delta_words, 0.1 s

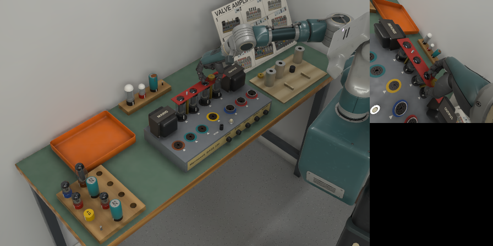R 91 1005 1243, 0 100 1, -94 0 35, 35, tips 13 21 124, 24 71 125, 6 71 125, -10 40 66, -21 39 59. Base. Camera 1175, 0 70 71, 100 0 0

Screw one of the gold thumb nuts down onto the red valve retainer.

R right 27 up 1 away 23 tipaway 0 close 2t503502500i500500500m500500500r500500499l500500500 B500501502
